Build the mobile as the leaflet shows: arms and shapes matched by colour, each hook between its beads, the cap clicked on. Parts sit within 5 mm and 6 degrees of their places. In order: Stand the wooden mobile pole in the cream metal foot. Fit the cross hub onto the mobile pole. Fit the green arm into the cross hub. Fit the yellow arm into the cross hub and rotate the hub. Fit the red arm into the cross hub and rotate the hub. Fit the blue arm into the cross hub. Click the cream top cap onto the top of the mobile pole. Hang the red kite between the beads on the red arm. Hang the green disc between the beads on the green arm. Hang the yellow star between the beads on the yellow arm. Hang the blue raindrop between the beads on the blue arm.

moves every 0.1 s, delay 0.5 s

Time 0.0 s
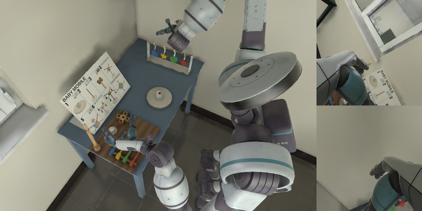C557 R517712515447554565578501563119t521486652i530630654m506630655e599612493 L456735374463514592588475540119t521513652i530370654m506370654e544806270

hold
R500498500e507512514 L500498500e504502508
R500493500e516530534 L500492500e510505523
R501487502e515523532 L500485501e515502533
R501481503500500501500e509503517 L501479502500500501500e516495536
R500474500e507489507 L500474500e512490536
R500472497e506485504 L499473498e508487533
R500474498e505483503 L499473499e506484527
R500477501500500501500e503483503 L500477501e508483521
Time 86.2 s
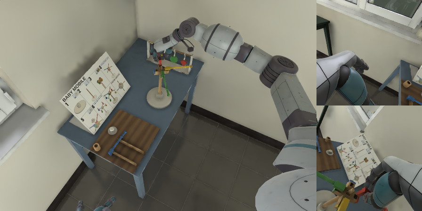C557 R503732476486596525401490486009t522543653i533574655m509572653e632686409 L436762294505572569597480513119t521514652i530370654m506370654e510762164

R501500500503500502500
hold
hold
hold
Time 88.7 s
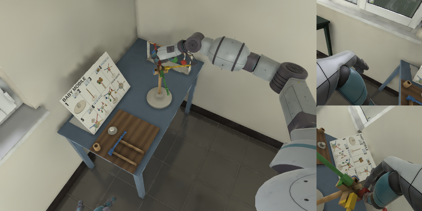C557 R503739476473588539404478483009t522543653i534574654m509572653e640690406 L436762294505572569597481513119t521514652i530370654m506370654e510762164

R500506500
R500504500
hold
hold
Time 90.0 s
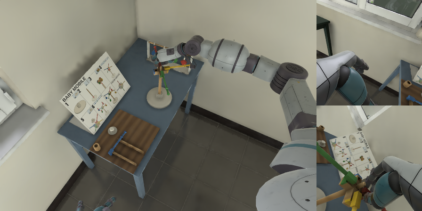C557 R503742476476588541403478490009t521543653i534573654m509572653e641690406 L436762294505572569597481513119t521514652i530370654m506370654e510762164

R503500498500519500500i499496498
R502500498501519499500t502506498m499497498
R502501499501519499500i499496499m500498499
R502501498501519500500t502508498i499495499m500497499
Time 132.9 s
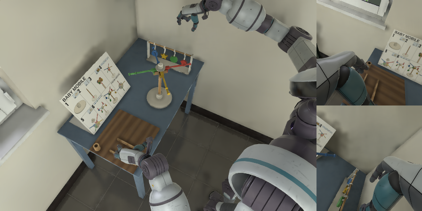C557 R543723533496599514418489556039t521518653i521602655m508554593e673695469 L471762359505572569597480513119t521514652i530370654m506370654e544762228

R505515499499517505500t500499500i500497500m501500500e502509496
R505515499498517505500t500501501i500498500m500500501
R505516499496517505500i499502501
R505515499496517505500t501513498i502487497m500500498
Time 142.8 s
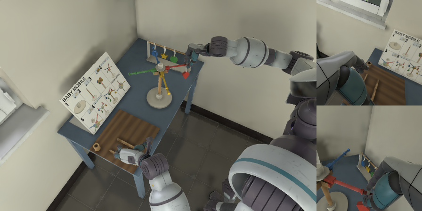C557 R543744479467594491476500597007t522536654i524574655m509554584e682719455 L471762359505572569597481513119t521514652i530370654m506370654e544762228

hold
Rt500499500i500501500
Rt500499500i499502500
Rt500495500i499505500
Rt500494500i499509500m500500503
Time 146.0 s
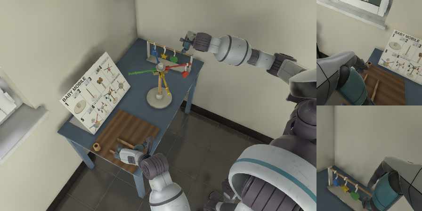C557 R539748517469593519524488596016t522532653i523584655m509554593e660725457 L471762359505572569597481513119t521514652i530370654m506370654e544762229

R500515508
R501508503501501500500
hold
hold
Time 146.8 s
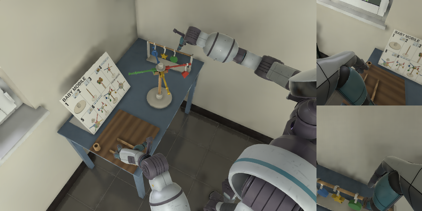C557 R538764537469594514541500591016t522532653i523584655m509554593e649728456 L471762359505572569597481513119t521514652i530370654m506370654e544762228

R479520507499501500500
R484520506500501500500
R492519504e490502498
R498515501
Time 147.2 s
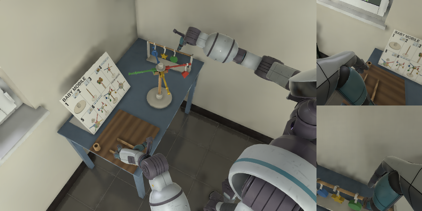C557 R537765537469594515541500591016t522532653i523584655m509554593e647728456 L471762359505572569597481513119t521514652i530370654m506370654e544762229

R501508500
hold
hold
hold
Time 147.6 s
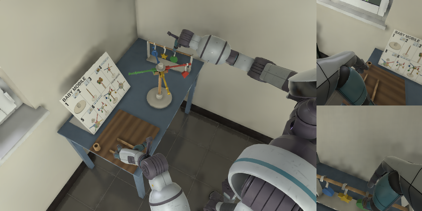C557 R529774540469594514542500591016t522532653i523584655m509554593e639729454 L471763359505572569597480513119t521514652i530370654m506370654e544762229

hold
Rt500502501i501495500
Rt500504501i501493500
Rt500504500i501493500
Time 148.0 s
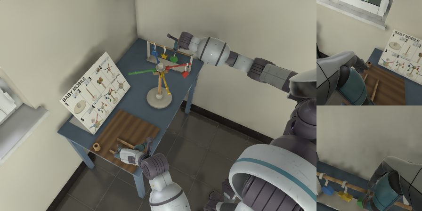C557 R530776540469594514542500591016t522532653i523584655m509554593e639730454 L471762359505572569597481513119t521514652i530370654m506370654e544762229

Rt500506500i501493500
Rt500506500i501494500
Ri500498500
Rt500503499i501495499
R500501500t500504498i501494498m500500497
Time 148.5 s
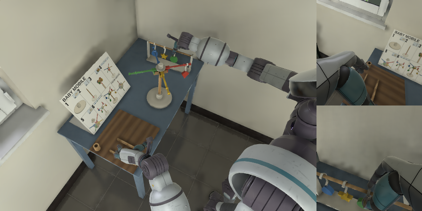C557 R530776540469594514542500591011t522534654i523579655m509554593e639730454 L471762359505572569597481513119t521514652i530370654m506370654e544762228

Rm500499496
hold
Rm500500496
hold
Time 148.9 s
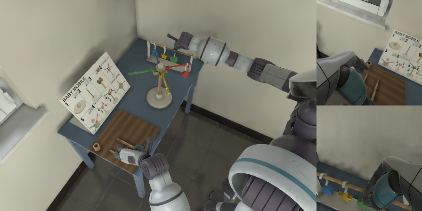C557 R530775540469594514542500591007t522538654i524576656m509554593e639730454 L471762359505572569597481513119t521514652i530370654m506370654e544762228

hold
Rm500501498
R500498500
R500490500
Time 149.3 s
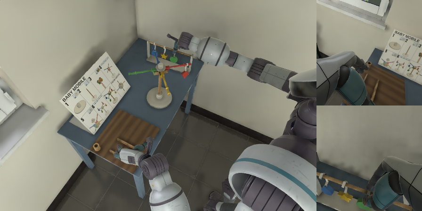C557 R530776540469594514542500591006t522537653i524575655m509553589e639730454 L471762359505572569597481513119t521514652i530370654m506370654e544762228

R501481502
R504482509
R508487516
R507480516
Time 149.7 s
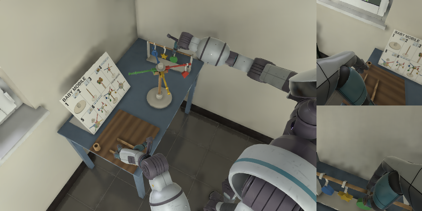C557 R530776540469594514542500591007t522537653i524575655m509555585e639730454 L471762359505572569597481513119t521514652i530370654m506370654e544762228

R505466511e502485511
R502458506e502483512
R501457503
R500456501
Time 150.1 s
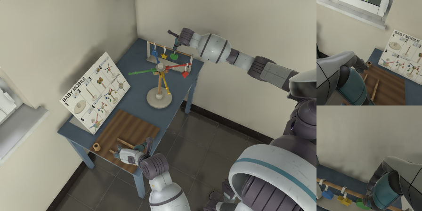C557 R531769543469594514542500591007t521537653i524575655m509555585e639727456 L471762359505572569597481513119t521514652i530370654m506370654e544762228

R498454499
R490457489499497500500
R482459480499495500500e491487506
R476463472500494499500t502504499i500496499m500500499e488488505
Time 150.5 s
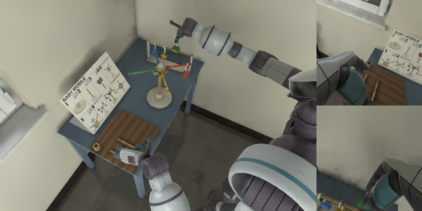C557 R533753547469594515542500591007t521537653i524575655m509555585e640721460 L471762359505572569597481513119t521514652i530370654m506370654e544762228

R473465469500493499500e485490504
R471470467499492500500
R470470467499491500500
R470472467500491500500
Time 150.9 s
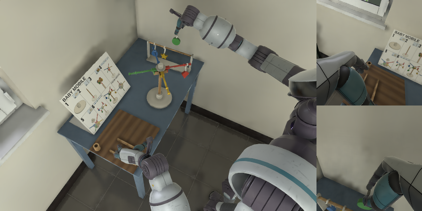C557 R529735542468594513539501592007t521537653i524575655m509555585e638716463 L471762359505572569597481513119t521514652i530370654m506370654e544762229

R470474466500491500500e480492500
R469477464499490500500e479492500
R468478464499490500500e478493499
R466485462499489500500e477496496
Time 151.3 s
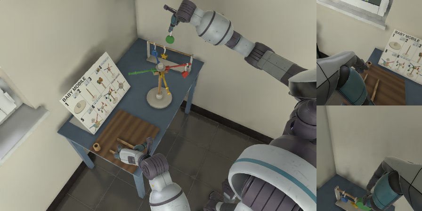C557 R517720528467594510528500596007t523537653i524575655m509555584e630713464 L471762359505572569597481513119t521514652i530370654m506370654e544762229

R465489463500489500500e477498494
R465497462500489500500e477501492
R465506461499489500500e478505491
R465511462499490501500e480507490
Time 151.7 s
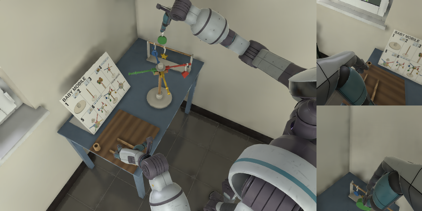C557 R504710513466594505514500599007t523537653i524575655m509555584e621710464 L471762359505572569597481513119t521514652i530370654m506370654e544762229

R466515463500491501500
R467520464500491500500
R468523465500491500500
R469527466500492501500e485512486
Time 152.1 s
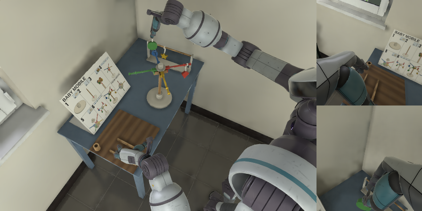C557 R489709496467594499498500600007t523537653i524575655m509555584e611710461 L471763359505572569597481513119t521514652i530370654m506370654e544762228

R472530468500494501500t500504499e487512487
R478533474500495500500
R484534480499495500500
R491529489
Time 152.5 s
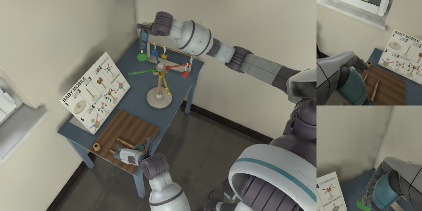C557 R475716480467594495485500599007t523537653i524575655m509555584e603714455 L471762359505572569597481513119t521514652i530370654m506370654e544762229

R496522495500499501500
R499512499
hold
hold
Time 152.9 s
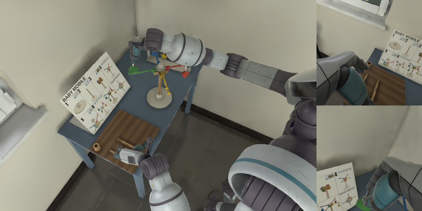C557 R465730469468594492477501597007t522537653i524575655m509555584e598720449 L471762359505572569597481513119t521514652i530370654m506370654e544762229

hold
R503501492
R505502484
R505504480
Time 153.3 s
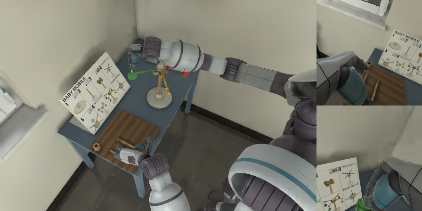C557 R463736468467594492476500597007t522537653i524575655m509555584e599723448 L471762359505572569597481513119t521514652i530370654m506370654e544762229

R504505482e503505498
R502508489e504503499
R501512497500500500500
R500513500
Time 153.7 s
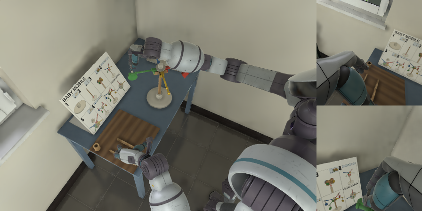C557 R465736464467594491476500597007t522537653i524575655m509555584e599724447 L471762359505572569597481513119t521514652i530370654m506370654e544762228

R500513500
hold
R500502499
Rt499504499i501495498
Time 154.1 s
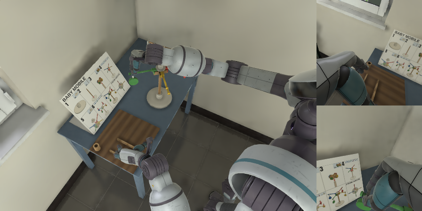C557 R466740459467594492476500597007t522537653i524575655m509555584e601726446 L471762359505572569597481513119t521514652i530370654m506370654e544762228

hold
hold
Rt500503499i500497499
Rt500501500i500499500
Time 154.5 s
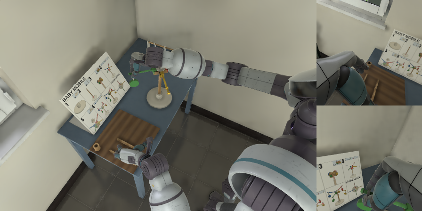C557 R466743459467594492476500597007t522537653i524575655m509555584e602728445 L471762359505572569597481513119t521514652i530370654m506370654e544762229

Rt501500500i500501500
Rt501499500
Ri500501500
Rt500499500i500501500
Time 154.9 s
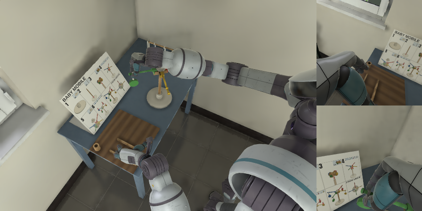C557 R466743459467594492476500597007t521537653i524574655m509555584e602728445 L471762359505572569597481513119t521514652i530370654m506370654e544762228

Rt500497500i500503500
Rt500495500i499507500m500500502
Ri499507500m500500503
Rt500498500m500501504
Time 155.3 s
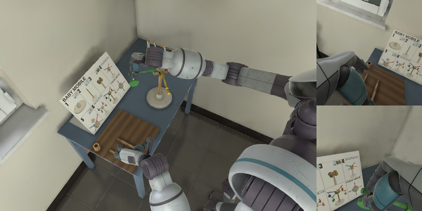C557 R466743459467594492476500597009t522535653i524576655m509555584e602728445 L471762359505572569597481513119t521514652i530370654m506370654e544762228

Rt500501500m499501504
hold
Rm500500503
Rm500500502
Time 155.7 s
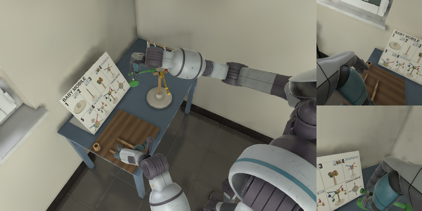C557 R466743459467594492476500597017t522531653i523582655m509555586e602728445 L471762359505572569597481513119t521514652i530370654m506370654e544762228

Rm500500502
R500497500m500499502
R500485500
R501472502
R509466512501503500500
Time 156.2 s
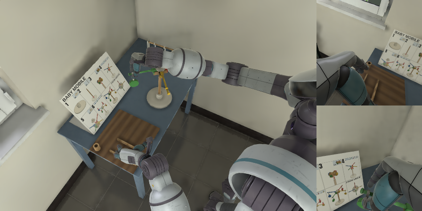C557 R466743459467594492476500597017t522532653i523584655m509555591e602728445 L471762359505572569597481513119t521514652i530370654m506370654e544762228

R519470524502506500500e509486515
R528480534505508500500i500501500
R532489539508510500500
R533498540510512501500
R531500539511513502500e525500510
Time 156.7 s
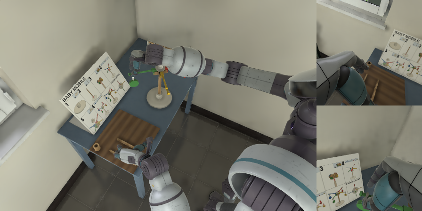C557 R466735460466594492476500597017t522532653i523584655m509554593e601725447 L471762359505572569597481513119t521514652i530370654m506370654e544762228

R531502539512514502500e524499509
R532504540511514502500e523500507
R532507541508514502500e522502505
R531509543505513503500e521502504
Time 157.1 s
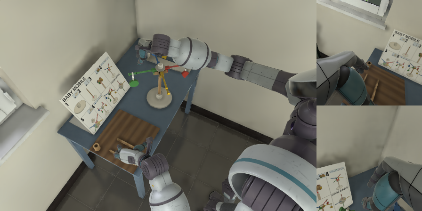C557 R478728475466594505489491599017t522532653i523585655m509554593e610722453 L471762359505572569597480513119t521514652i530370654m506370654e544762228

R529512543500511503500e521502504
R528516543495508502500e519501504
R527521544492507502500e517501503
R524523544490506502500e513499503
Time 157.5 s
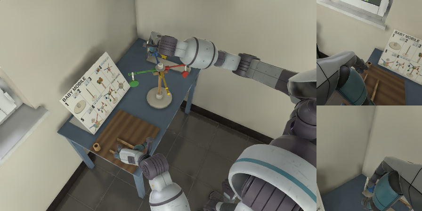C557 R492729493465590526510476597017t522532653i523585655m509554593e620723456 L471762359505572569597480513119t521514652i530370654m506370654e544762228

R522528542489506501500e509499502
R521530541489505500500e505499501
R519532540492505500500e501499501
R518532538494506500500e499499500
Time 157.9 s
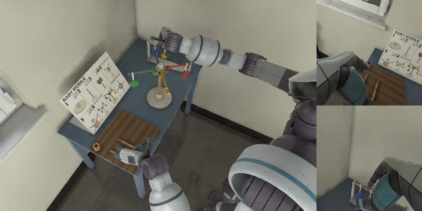C557 R504735512466590528525479595017t522532653i523585655m509554593e628723458 L471762359505572569597480513119t521514652i530370654m506370654e544762228

R516533533496506500500e496501499
R513529528498506500500e495502498
R508525518500504499500e496503498
R504519510501502500500
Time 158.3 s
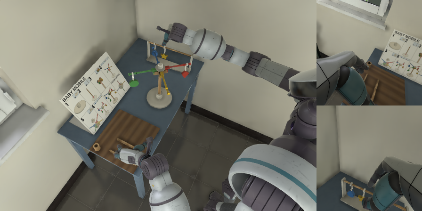C557 R513747530467593516533495594017t522532653i523585655m509554593e631722458 L471762359505572569597481513119t521514652i530370654m506370654e544762228

R502510504501501500500
hold
hold
hold
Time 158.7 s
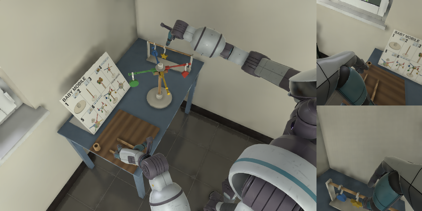C557 R520760543469594513541501591017t522532653i523585655m509554593e629723458 L471762359505572569597481513119t521514652i530370654m506370654e544762228

hold
hold
R490507504
R481515508
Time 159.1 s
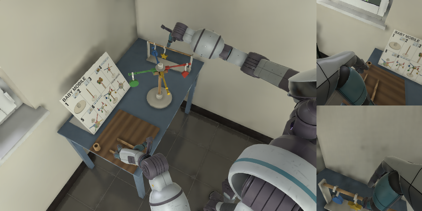C557 R521764545469594514542500591017t522532653i523585655m509554593e629724457 L471762359505572569597481513119t521514652i530370654m506370654e544762229

R479521508500501500500
R484522506500501500500
R491519503
R498515501
R501509500
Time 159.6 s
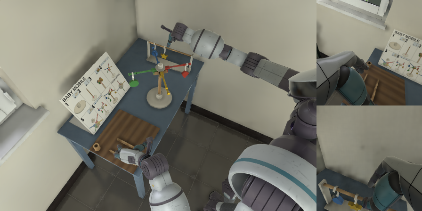C557 R518766546469594514542500591017t522532653i523585655m509554593e624723457 L471762359505572569597481513119t521514652i530370654m506370654e544762229

hold
hold
hold
Rt500502500i500498500
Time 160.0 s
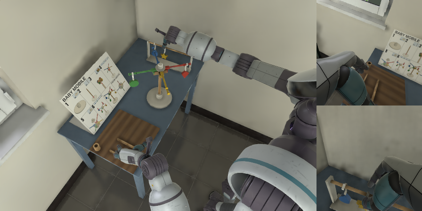C557 R512774548469594514542500591017t522532653i523585655m509554593e617724454 L471762359505572569597480513119t521514652i530370654m506370654e544762229

Rt500505500i500495500
Ri500495500
Rt499504500i500495500
Rt500499500i501495500
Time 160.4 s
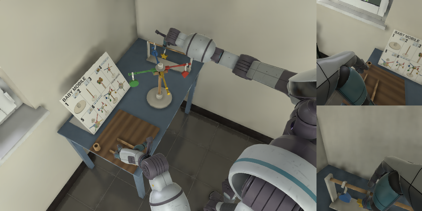C557 R513776548469594514542500591017t522532653i523585655m509554593e617724454 L471762359505572569597481513119t521514652i530370654m506370654e544762228

Rt500498500i501495500
Ri501495500
Ri500495500
Ri500495500
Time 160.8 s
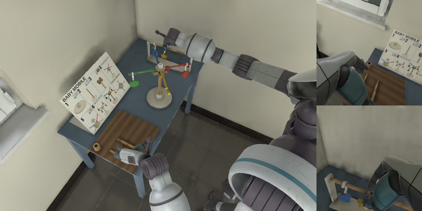C557 R513776548469594514542500591011t522536653i523580655m509554593e617724454 L471762359505572569597481513119t521514652i530370654m506370654e544762228

Rt500503499i500498499
Rt500505499i500496498m500500497
Rm500499496
Rt501506499i501495499
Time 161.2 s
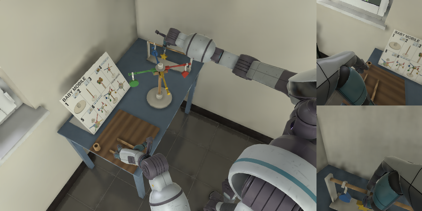C557 R513776548469594514542500591010t521534653i524575655m509554593e617724454 L471762359505572569597481513119t521514652i530370654m506370654e544762228

Rm500500496
hold
R500499500m500500497
R500490500i500496499m500500498
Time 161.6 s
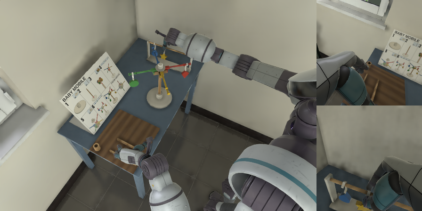C557 R513776548469594514542500591008t521535653i524573655m509554591e617724454 L471762359505572569597481513119t521514652i530370654m506370654e544762228

R501481502e504492506
R505481511
R509486518
R507478515
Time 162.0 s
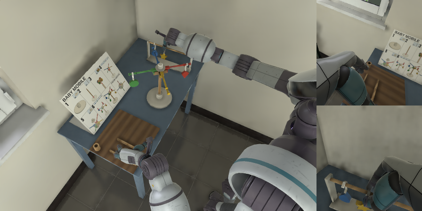C557 R513776548469594514542500591008t521536653i524573655m509554587e617724454 L471762359505572569597481513119t521514652i530370654m506370654e544762228

R503463510
R502455505
R502455502e503484510
R500453498500498500500e504484510
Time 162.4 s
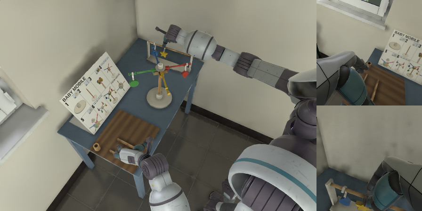C557 R514769551469594515542500591008t521536653i524573655m509554585e618721457 L471762359505572569597481513119t521514652i530370654m506370654e544762228

R498453493500496500500e506486509
R495457480499490500500e513491508
R492463467499485500500e519497506
R491466460500482500500
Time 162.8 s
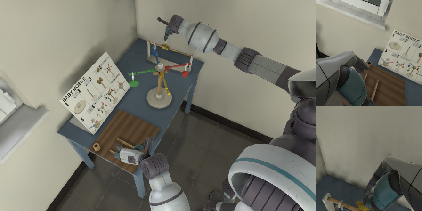C557 R516754555469594515542500591008t521536653i524573655m509554585e619715460 L471762359505572569597481513119t521514652i530370654m506370654e544762228

R490469459500481500500
R490474460499480500500
R490477461498480500500
R490478462499480500500e512496503
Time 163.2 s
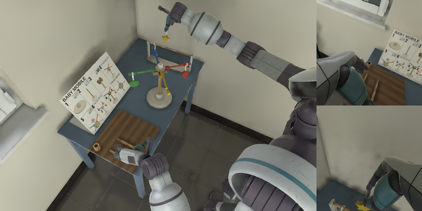C557 R514735549468594511533500594007t521536653i524573655m509554585e625711464 L471763359506572569597480513119t521514652i530370654m506370654e544762228

R490479463499480500500e510495504
R490481463499480500500e507495503
R489484464498480500500e504497502
R489483465499481501500e503497502
